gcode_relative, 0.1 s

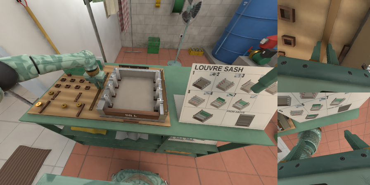R 402 -363 1058, -1 -1 -100, -1 -100 1, 110. L 605 309 786, 0 0 -100, 1 -100 0, 17. Base. Head 5 50. Camera 198 7 1245, 64 6 -77, 9 -100 0

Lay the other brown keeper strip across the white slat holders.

T2 G91 G1 X0.1 Y-1.9 Z9.7 A0.0 B0.0 C0.0 S0.3
